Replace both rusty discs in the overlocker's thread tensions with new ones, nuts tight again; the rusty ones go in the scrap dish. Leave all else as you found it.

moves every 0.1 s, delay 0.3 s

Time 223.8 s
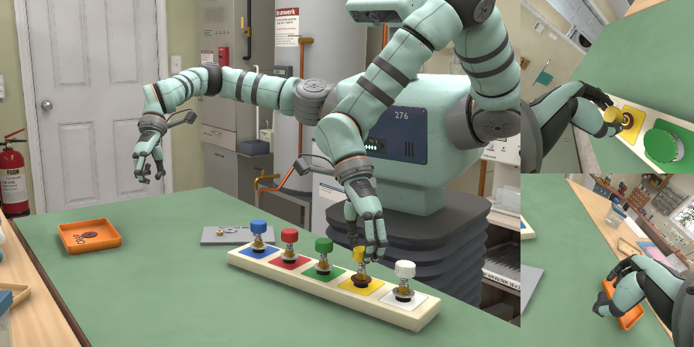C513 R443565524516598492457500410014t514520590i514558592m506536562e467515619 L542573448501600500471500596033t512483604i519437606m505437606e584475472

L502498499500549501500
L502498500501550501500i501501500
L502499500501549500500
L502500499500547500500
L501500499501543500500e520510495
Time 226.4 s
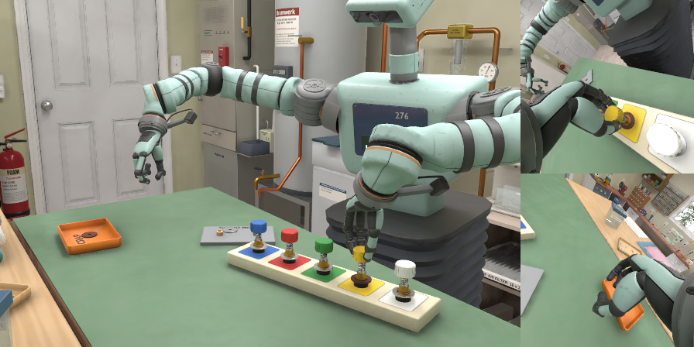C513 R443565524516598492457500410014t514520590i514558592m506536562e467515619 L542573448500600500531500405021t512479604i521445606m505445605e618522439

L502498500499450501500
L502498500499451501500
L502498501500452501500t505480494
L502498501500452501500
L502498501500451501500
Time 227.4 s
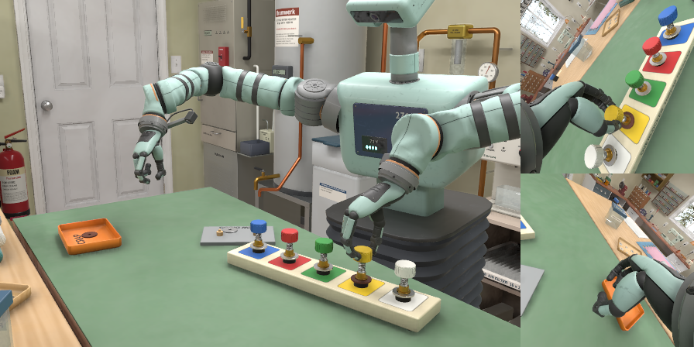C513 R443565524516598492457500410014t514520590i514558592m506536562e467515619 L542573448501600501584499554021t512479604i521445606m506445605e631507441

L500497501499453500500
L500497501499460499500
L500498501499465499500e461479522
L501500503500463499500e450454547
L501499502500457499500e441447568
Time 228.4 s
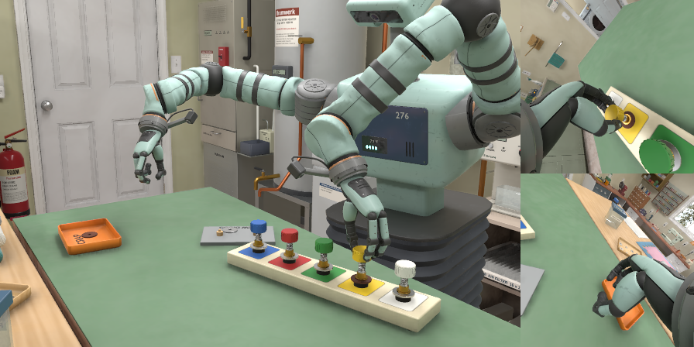C513 R443565524516598492457500410014t514520590i514558592m506536562e467515619 L542573448501600500438500578021t514479604i521445606m506446605e582479470

hold
hold
Lt502486496i498510497m499506498
hold
hold
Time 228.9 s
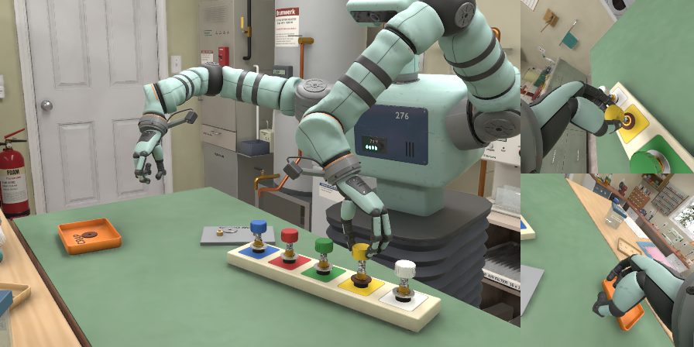C513 R443565524516598492457500410014t514520590i514558592m506536562e467515619 L542572448500600500426500567021t514479604i521445606m506446605e578478476

Lt501486497
hold
L502499500
hold
L502499500500499500500m500504499
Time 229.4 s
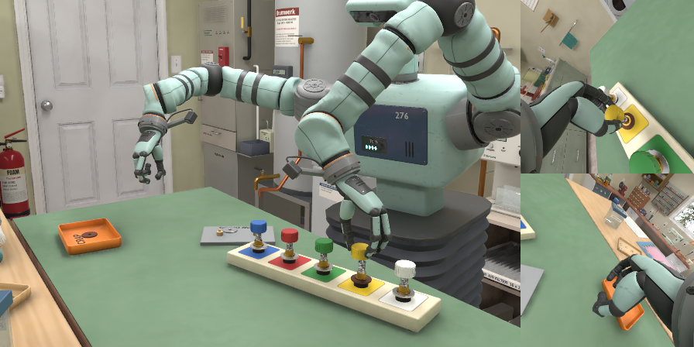C513 R443565524516598492457500410014t514520590i514558592m506536562e467515619 L542572448500600500426500567021t514479604i521445606m505446605e578478476

hold
hold
L502493500
L501487499500501500500
L499483493500503500500
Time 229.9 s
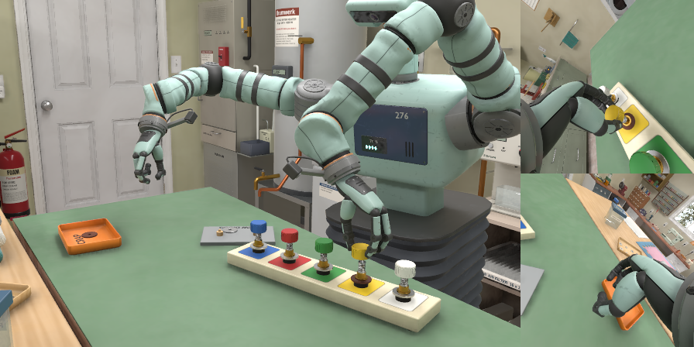C513 R443565524516598492457500410014t514520590i514558592m506536562e467515619 L542572448500600500425500566021t514480605i521445606m505446605e578478476

L497483486500504500500
L493489474500507500500t500486496e509510480
L489496462500511500500e511521468
L487504455500513500500t500485496m500505498e507529467
L488513456499512501500t501483495i498511497m500506498e500532473
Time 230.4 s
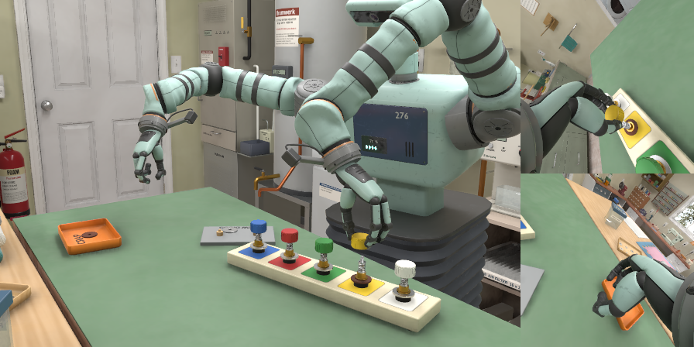C513 R443565524516598492457500410014t514520590i514558592m506536562e467515619 L541567446500600500427500568021t514480605i521445606m505446605e580476476

L492529469499509501500t502481494m500507497
L496541485499505501500t502480494i498512496m500508497e492535484
L499541495e493534486
L501535499e494527492
L502525500e495520495
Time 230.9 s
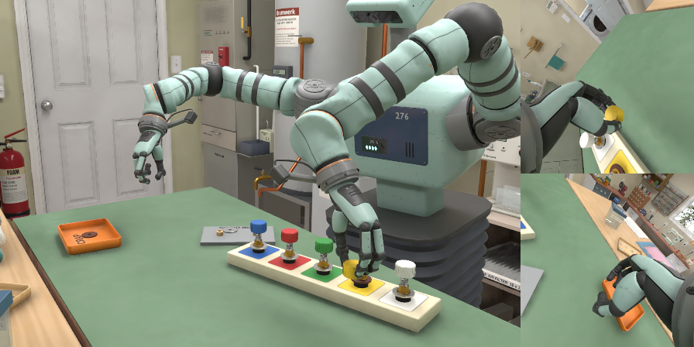C513 R443565524516598492457500410014t514520590i514558592m506536562e467515619 L534572424501600501443500582021t513479604i521445606m505446605e583490461

L502516500t501486496i498509497m500505498e495515497
L502510501
L502506501t501489498i498507499m500504499
L501503500t500496500i499502500m500501500
Lt501500500i500499500m500499500
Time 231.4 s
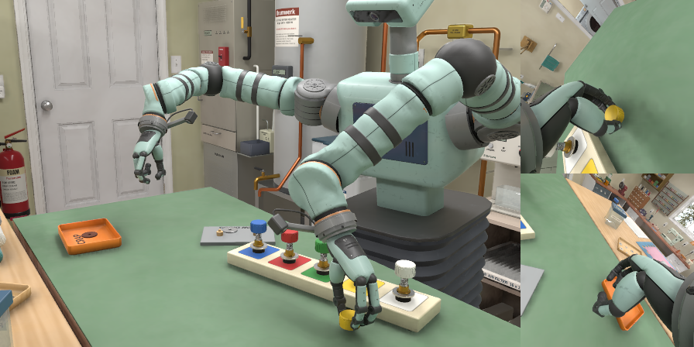C513 R443565524516598492457500410014t514520590i514558592m506536562e467515619 L534589422500600500444500583021t512479604i521445606m505446605e580502457

Lt500501500m500499500
Lt500501500i501498500m500498500
Lt500502500i500498500m500497500
Lt500505500i500493500m500493500
Lt500508500i499491500m500491500
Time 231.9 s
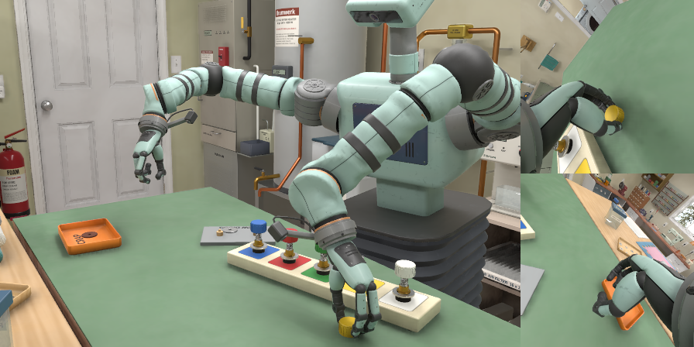C513 R443565524516598492457500410014t514520590i514558592m506536562e467515619 L534591422500600500444500583024t513481605i521444606m505445605e580503457

L502497501t500505500
L502492501t500502500
L502484500
L501475500
L501467501
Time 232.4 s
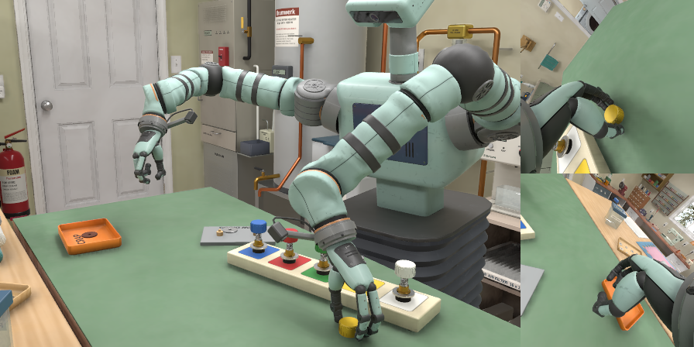C513 R443565524516598492457500410014t514520590i514558592m506536562e467515619 L534591422500600500444500583039t512488605i521435606m505436605e580503457

L502461502
L504461506t500494500i499506500m500505500
L506463515t500493500
L509471525i500507500m500505500
L513483536t500495500i500506500m500506500
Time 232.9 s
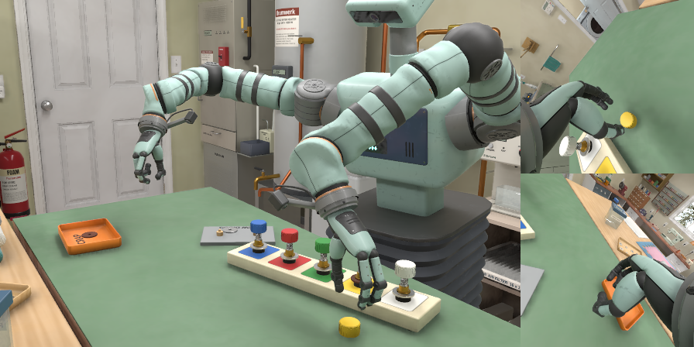C513 R443565524516598492457500410014t514520590i514558592m506536562e467515619 L534577423500600500444500583040t512487605i521434606m505435605e583494458

L515493541t500499499i500503499m500501499
L514498537t501493499i500505499m500504499
L512500529t500497500i500502500m500502500
L508500520t500494499i500504499m500503499
L505499511t500501500i500499500m500500501
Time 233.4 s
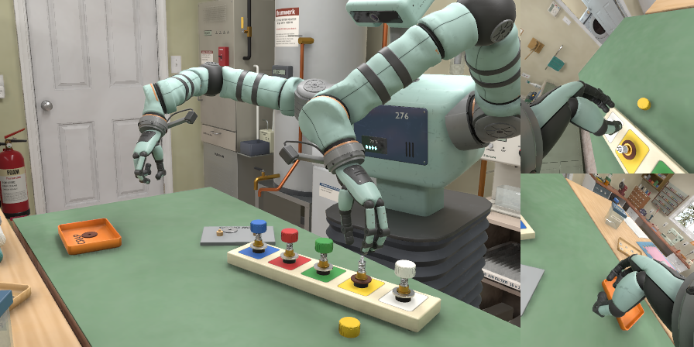C513 R443565524516598492457500410014t514520590i514558592m506536562e467515619 L539565438500600499444500583025t513480605i520443606m505442605e589481464

L503499505t500501500i500499500m500501500
L502499503m500500501
L502499501
hold
hold
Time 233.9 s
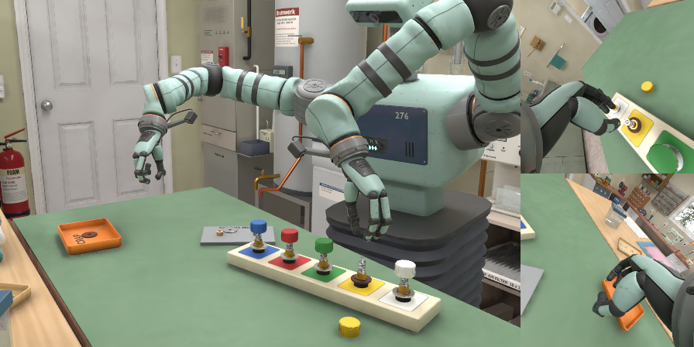C513 R443565524516598492457500410014t514520590i514558592m506536562e467515619 L542565448500600499444500583019t513476604i520445605m505444605e589477467

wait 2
L501503500
L501509500
L502516500500501500500e490508500
L502521500e487508503
L501519501e486509503
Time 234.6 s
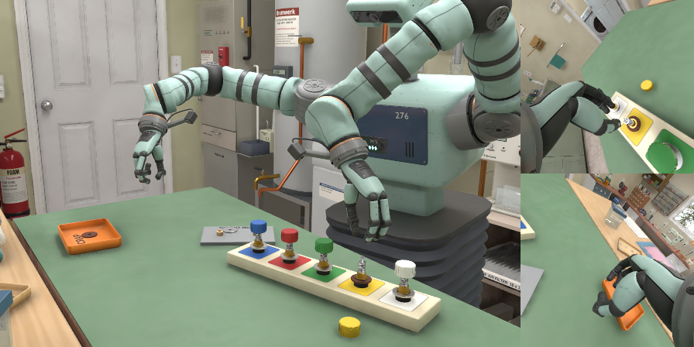C513 R443565524516598492457500410014t514520590i514558592m506536562e467515619 L542566448500600500444500583020t513477604i520445605m505444606e588477467

L501515501t500498500i500503500m500503500e489508502
L502511500t500496500i500505500m500506500e492506501
L502508500i500505500e494506500
L502504500t500496500i500505500m500506499e496504500
Lt500497500i500505500m500506499
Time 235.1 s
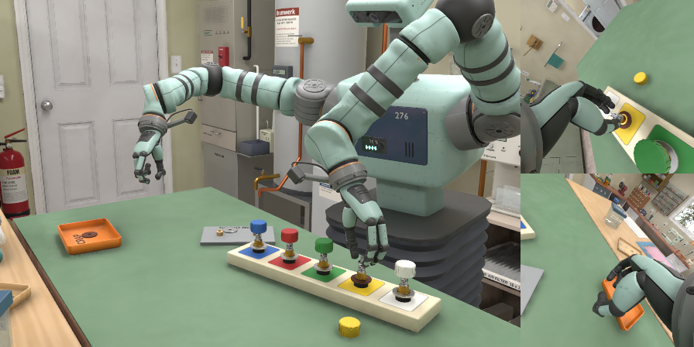C513 R443565524516598492457500410014t514520590i514558592m506536562e467515619 L542577448500600500444500583018t513476604i520446605m505446606e583481468

Lt500497500i500505500m500505500
Lt500501500i500506500m500501500
Lt500498499i500501499
L501499500t500493498i499502498m500502498
Lt501489497i499503498m500504498
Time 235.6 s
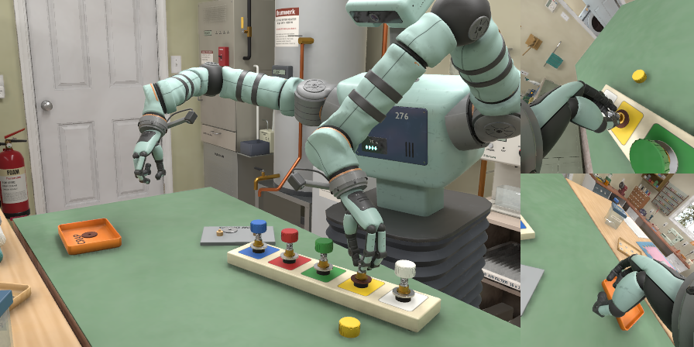C513 R443565524516598492457500410014t514520590i514558592m506536562e467515619 L542579448500600500445500583007t513473605i520453606m505453606e581482469

Lt501492498i499503499m500503499
R503498499 L502497500
R507498496500499500500 L502492500
R513498491 L501485500m499504498
R522498485500498500500 L501477500t501493498i499504498
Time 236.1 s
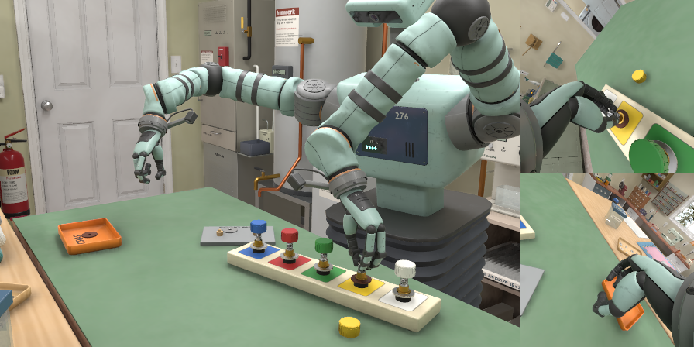C513 R443565524516598492457500410014t514520590i514558592m506536562e467515619 L542579448500600500445500583005t513471604i520453605m506453605e581482469

R530499479500497500500 L502472500
R536499473500497500500 L503472499t501492498i499505499
R540499469500497500500 L507475494i499505499
R542500468500496500500 L515484484
R543500468500496500500 L523492475
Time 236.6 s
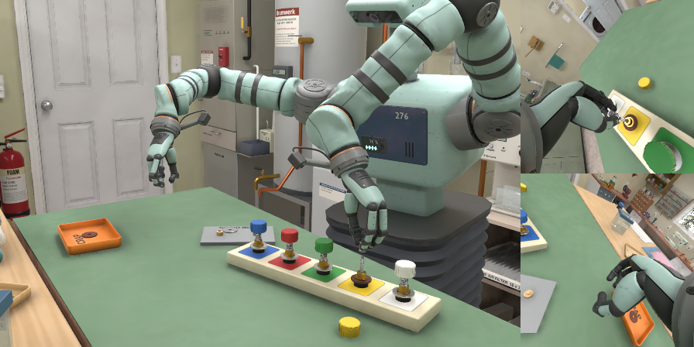C513 R453565516517598493460500408014t514520590i514558592m506536562e466516615 L542568448500600500445500583005t513471604i520453605m505454605e585477470

R543499468500496500500 L530496467
R542499469500497500500 L535498462e533507476
R543499469500497500500 L536499462t501491498e541516469
R543499468499496500500 L536499462t502490497i498506498m500504499e546523467
R542500469499496500500 L535499461e546528470
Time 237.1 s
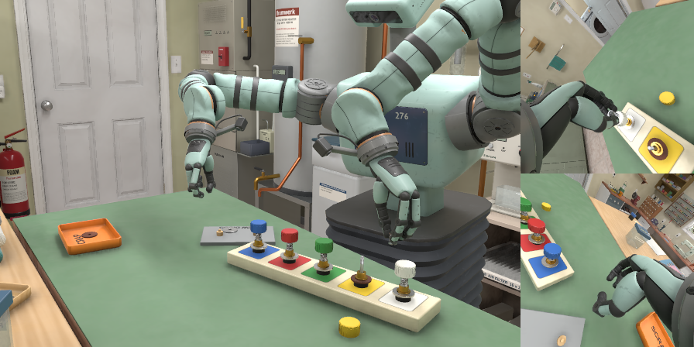C513 R476566498517598494467500406014t514520590i514558592m506536562e462519598 L553562435500600500445500583005t513471604i520453606m505454605e597473466

R541500470500496500500 L534499462m500504498e542528477
R541499469500496500500 L531499468t501491497i499507497e533521486
R541499469499497500500 L524498475e524516491
R541499470499497500500 L516498483e515512494
R541500471499496500500 L510499491e507509496
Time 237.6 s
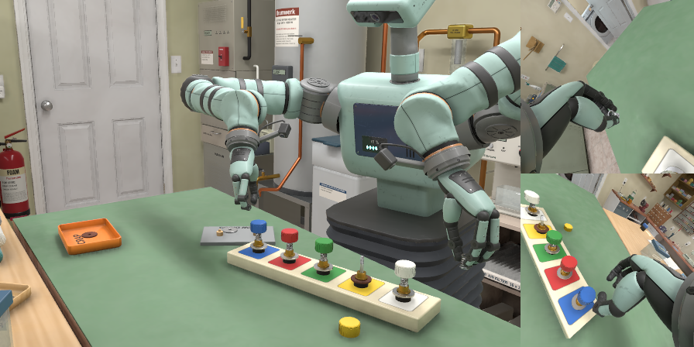C513 R499566481517598496473501404014t514520590i514558592m506536562e464521575 L572563414500600500445500583005t513471604i520452606m505454605e622484451

R540500470499496500500 L504498497i498505498e502505498
R540499470500497500500 L501498500t501493498i499504499m500502499
R540499470500497500500 L500498501
R539499472499496500500
R534499476
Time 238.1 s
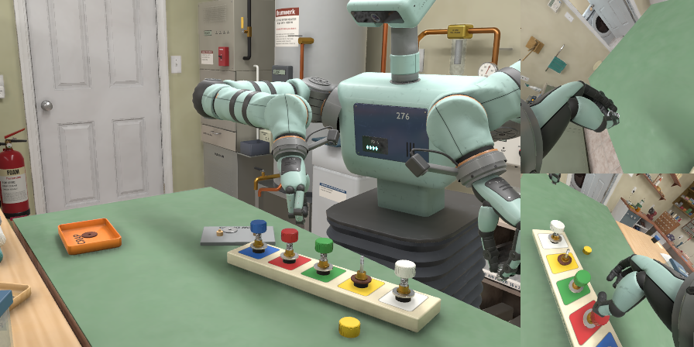C513 R521567463517598497480500402014t514520590i514558592m506536562e474522551 L579562407500600500444500583005t513471604i520453605m505454605e632490448

R527499480499498500500
R518499487
R510498494499499499500
R504498498
R501498500
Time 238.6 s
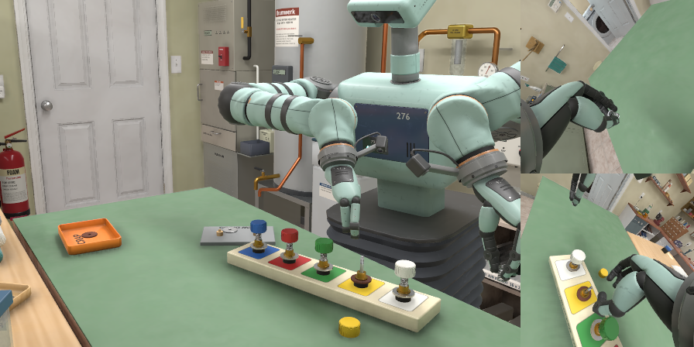C513 R540568449517599498485501401014t514520590i514558592m506536562e490523534 L579562406500600500445500583005t513471604i521453606m505453605e632490448

R500498501499500500500
hold
hold
hold
hold
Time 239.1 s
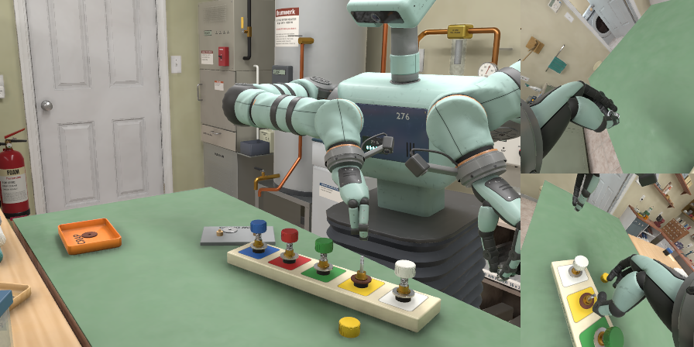C513 R542567447518598497486500401014t514520590i514558592m506536562e492523532 L578562406500600500445500583005t513471604i521453606m505453605e632490448

hold
hold
L499497502
R499498503 L498497503
hold
Li498505498
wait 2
R500504501
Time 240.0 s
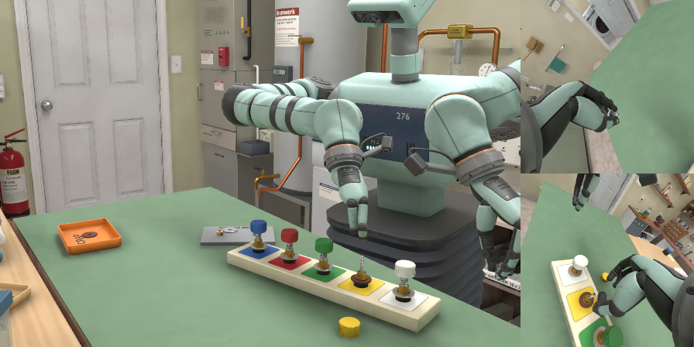C513 R542567448518598497486500401014t514520590i514558592m506536562e492523532 L578562407500600500445500583005t513471604i521453606m505453605e631490448

R500512500
R500520501
R500526502
R500526501
R500523501t500503500i500497500
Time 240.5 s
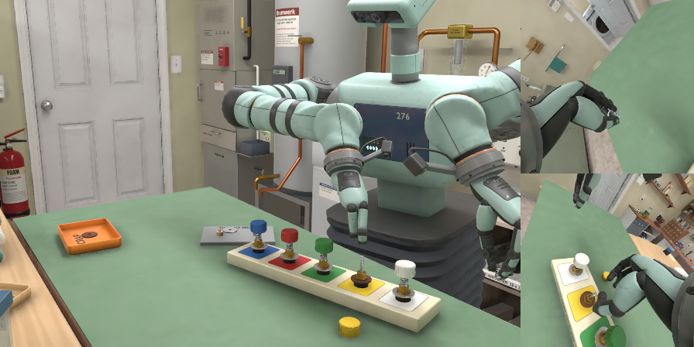C513 R542570447518598497486500401014t514520590i514558592m506536562e492525532 L578562407500600500445500583005t513471604i520453606m505453605e631490448

R500516502t501505500i501495500
R500510502i501495500
R500505502i501495500
Rt500502500i500495500
Rt500502500i500495500
